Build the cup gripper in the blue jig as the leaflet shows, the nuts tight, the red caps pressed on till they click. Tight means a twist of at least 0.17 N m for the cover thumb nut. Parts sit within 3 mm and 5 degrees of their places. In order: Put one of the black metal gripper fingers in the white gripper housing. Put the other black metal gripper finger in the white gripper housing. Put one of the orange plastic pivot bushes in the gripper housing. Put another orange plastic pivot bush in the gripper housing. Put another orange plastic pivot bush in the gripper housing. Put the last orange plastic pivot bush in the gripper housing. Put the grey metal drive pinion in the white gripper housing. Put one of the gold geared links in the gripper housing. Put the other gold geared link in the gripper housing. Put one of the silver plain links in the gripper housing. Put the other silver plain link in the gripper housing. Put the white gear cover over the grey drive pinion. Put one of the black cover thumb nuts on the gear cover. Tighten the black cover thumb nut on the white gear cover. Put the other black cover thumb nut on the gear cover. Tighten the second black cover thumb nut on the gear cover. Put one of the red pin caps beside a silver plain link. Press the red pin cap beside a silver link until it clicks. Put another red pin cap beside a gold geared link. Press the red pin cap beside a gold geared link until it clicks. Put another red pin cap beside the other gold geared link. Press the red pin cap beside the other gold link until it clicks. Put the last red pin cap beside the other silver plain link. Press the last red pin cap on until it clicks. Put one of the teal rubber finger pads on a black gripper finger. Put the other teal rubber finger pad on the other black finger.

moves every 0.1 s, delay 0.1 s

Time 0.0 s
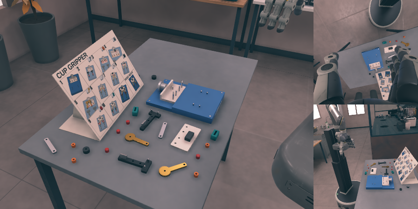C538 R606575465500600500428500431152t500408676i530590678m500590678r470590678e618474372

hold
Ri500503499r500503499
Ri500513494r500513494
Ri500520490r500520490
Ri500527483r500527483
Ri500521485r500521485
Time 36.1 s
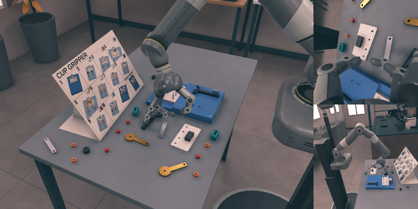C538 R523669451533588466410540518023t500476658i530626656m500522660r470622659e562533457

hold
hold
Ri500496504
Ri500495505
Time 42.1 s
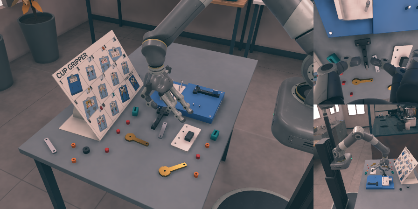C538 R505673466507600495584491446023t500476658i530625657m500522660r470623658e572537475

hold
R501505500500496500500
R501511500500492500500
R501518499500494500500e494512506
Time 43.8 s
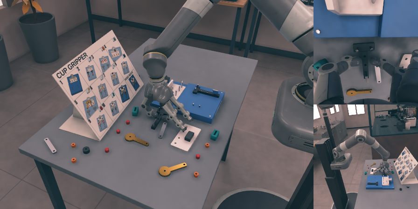C538 R506685465508600495588491453017t500478658i530625657m500519660r470623659e568545478

R500501500t500498500m500495500
Rt500499500m500499500
Rt500501499i500497502m500497498r500501499
R500500500t500504498i500493506m500495497r500497502
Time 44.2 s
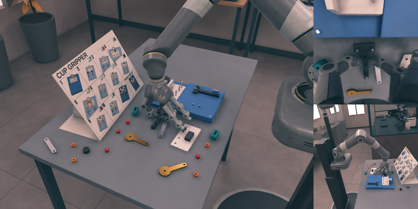C538 R506686465508600495588491453013t500479658i530624657m500516660r470622660e568545478

R500497500i500493506m500494496r500493505
R500493500t500505498i500492506m500493497r500492506
R500490500i500492506r500495503
R500489500i500492506r500499501
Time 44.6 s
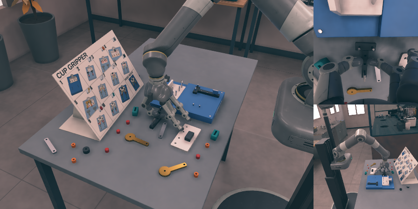C538 R506684465508600495588491453009t500481657i530615664m500513659r470609669e568544477

R499487499t500505498i500492505m500494498r500501499
R499487496i500492505
R498489490500503500500i500492505r500501499
R495493485500506500500t500505498i500492505m500493497
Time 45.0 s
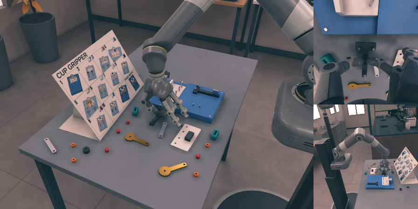C538 R505678464508600495587491452008t500482658i530606671m500514660r470605672e570541476

R494495481500511500500
R494496477500516499500
R493497473500520499500
R492498471500524500500
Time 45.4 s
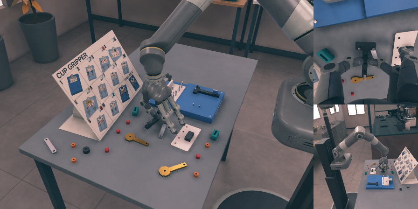C538 R502676453507600494573491432008t500482658i530599675m500514660r470603673e567538470

R492498469500529500500
R491497467500532500500
R491498466500534500500
R491498466500534500500
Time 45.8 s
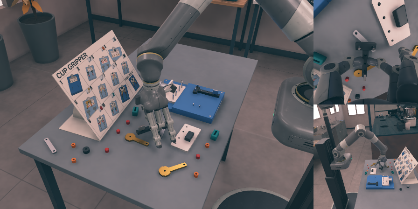C538 R499676439504600492533491406008t500482658i530599675m500514660r470603673e562535461

R491498466500534500500
R491499466500533500500
R492500467500530500500
R492499469500527501500
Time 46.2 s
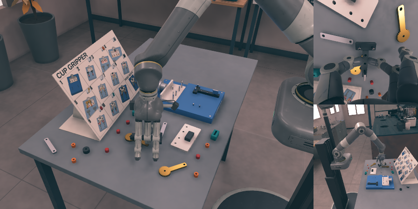C538 R495675425500600491489491401008t500482658i530599675m500514660r470603673e559533451

R493500473500523501500
R494501476500518500500
R494502480500513500500
R495503483500508500500
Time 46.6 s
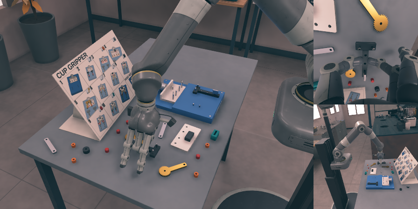C538 R492676414497600492458491410008t500482658i530599675m500514660r470603673e556532440

R497504488
R498505493500501500500
R499503497
hold
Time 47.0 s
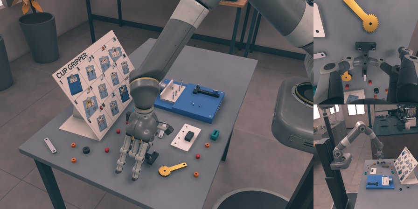C538 R491678409497600492453492412008t500482658i530599675m500514660r470603673e554533435

hold
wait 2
Rt500506497i500505497m500492496r500502499
Ri500506497
Ri500506497
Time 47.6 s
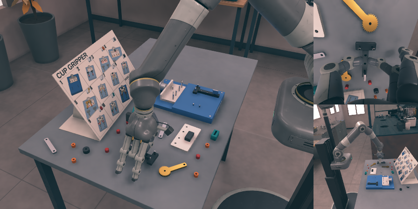C538 R491678409496600492453492412008t500482658i530600675m500514660r470603673e554533435

Ri500505497r500502499
Ri500505497r500502499
Ri500505496
Ri500505496r500502499
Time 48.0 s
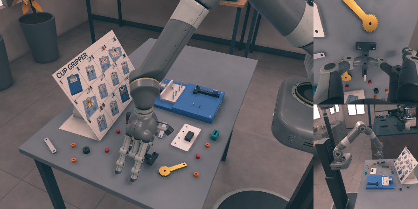C538 R491678409496600492453492412008t500482658i530609670m500514661r470605672e554533435

Ri500505496r500502499
hold
hold
R500505500
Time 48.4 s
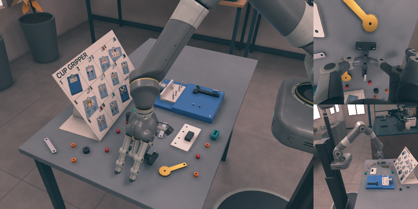C538 R491678409496600492453492412008t500482658i530613666m500514661r470607671e554533435

R500510501
R500512501
R501511500
R501509499
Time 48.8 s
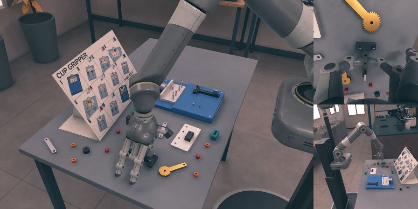C538 R491682409497600492453492412008t500482658i530614666m500514661r470607671e552535435

R500507499
R500505500i500505496r500502499
R500506500t500504498m500493497
R500506500500500500500i500505496m500493497r500502499
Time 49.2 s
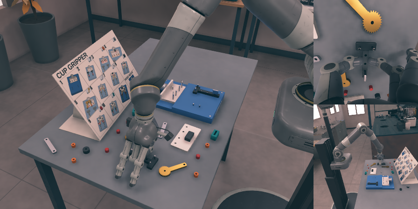C538 R491684409496600492453491412008t500482657i530616664m500514660r470609670e550537435

Ri500505496r500502499
Ri500505496
Rr500502499
Rt500503499m500495499
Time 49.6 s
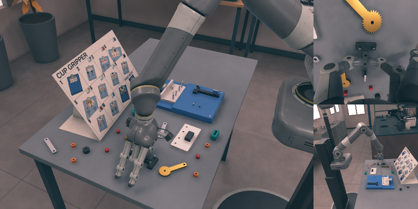C538 R491684409496600492453491412009t500482657i530622659m500514659r470609670e550537435

Rt500501500i500499501m500498500r500501499
R501506500t500499500i500498502m500501500
Rt500498500m500502500r500499500
R501504500t500496500m500504501r500499501
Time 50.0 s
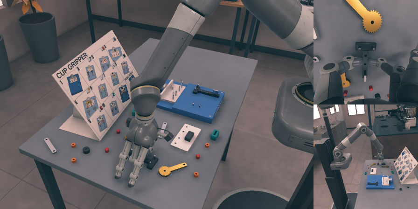C538 R491685409496600492453491412010t500481657i530622659m500515659r470610669e550537435

Rt500495501m500504501r500498502
R500499500t500494501i500501499m500506501r500507495
R500495500t500497500i500503498r500510493
R500490500t500499500i500503497m500503500r500513490
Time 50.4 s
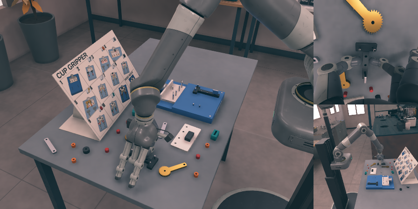C538 R491685409496600492453491412021t500476658i530621660m500520660r470612667e550538435

R501485500i500502498
R500482500501500499500i500502498r500506495
R499481500503500498500i500505496
R499483499505500497500r500502498
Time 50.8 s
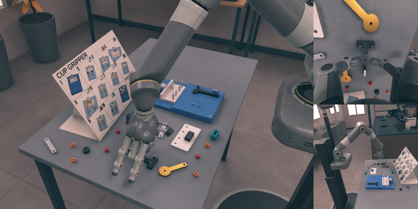C538 R491678409497600494453493412023t500476657i530622660m500522660r470623658e553534435

R500487499505500497500i500502498
R500493499504500498500r500502498
R500497500
hold
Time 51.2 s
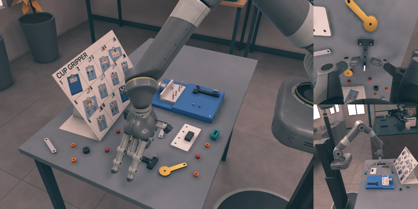C538 R491673409500600500453500412023t500476658i530624657m500522660r470622659e554531430

R500499500
hold
R500500500500501500500
R500500500500504500500
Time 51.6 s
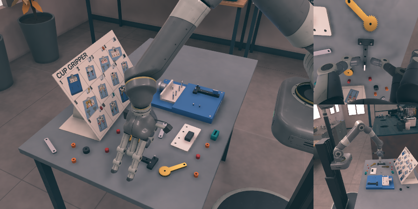C538 R491673409500600500452500412023t500476658i530624657m500522660r470622659e555531430

R500500500500508500500
R500500500500515500500
R500500500500523500500
R501499501500532500500
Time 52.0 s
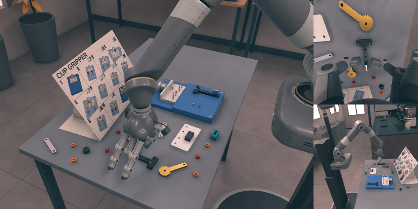C538 R491673409500600500437500422023t500476658i530624657m500522660r470622659e555531428

R501499501500538500500
R500500500500541500500
R500500500500542500500
R500500500500542500500
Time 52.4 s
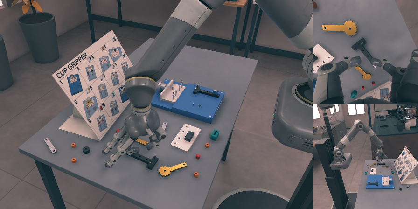C538 R491673409500600500404500471023t500476658i530624657m500522660r470622659e555530422

R501500500500542500500
R501499500500542500500
R500499501500542500500
R500500501500543500500
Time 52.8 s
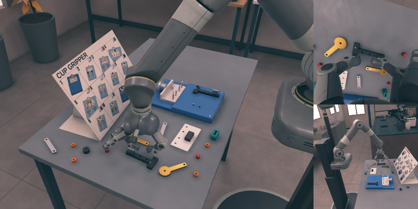C538 R491673409500600500406500535023t500476658i530624657m500522660r470622659e556529415

R501501500500543500500
R501500500500542500500
R500500500500542500500
R500500500500542500500
